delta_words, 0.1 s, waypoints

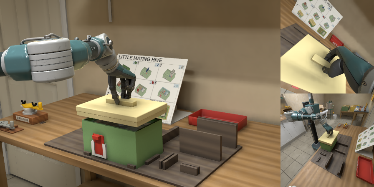R -82 346 1255, 1 100 0, 60 -1 80, 20, tips 15 30 124, 23 65 125, 6 65 125, -10 43 56, -22 42 51. Base. Camera 553, -1 25 97, 100 4 0

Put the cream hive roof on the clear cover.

R left 4 down 6 near 5 tipaway 0 close 14t503529489i498484495m499485494r500499500l501499501 B500500500
